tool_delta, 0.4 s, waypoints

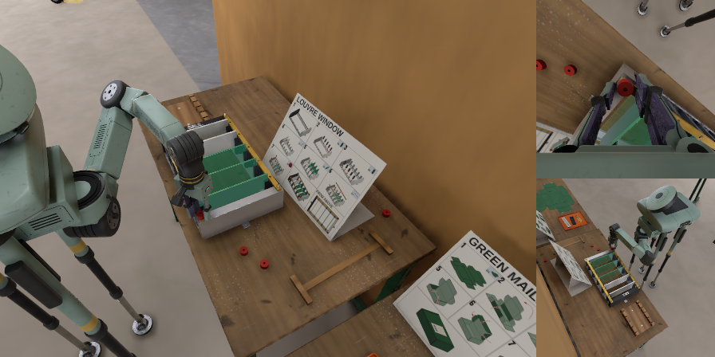R -196 753 583, 0 100 0, -90 0 43, 34. Base. Camera 871, 0 72 69, 100 0 0

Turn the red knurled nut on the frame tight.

R500500500501500388500 B500500500
